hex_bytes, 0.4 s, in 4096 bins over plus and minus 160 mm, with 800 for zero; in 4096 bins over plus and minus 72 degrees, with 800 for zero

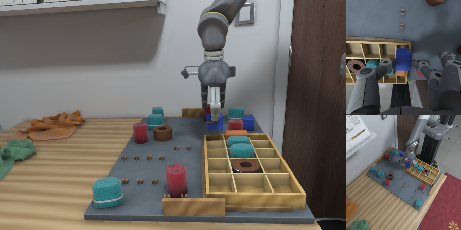R 121 275 825, 1 100 5, 10 -5 99, 35, tips 0 -30 175, 30 96 176, 0 28 177, -30 95 177. Camera 423, -2 31 95, 100 6 0

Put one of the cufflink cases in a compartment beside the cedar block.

8037FD82F804801809DDD800800800800800800800800800800800800
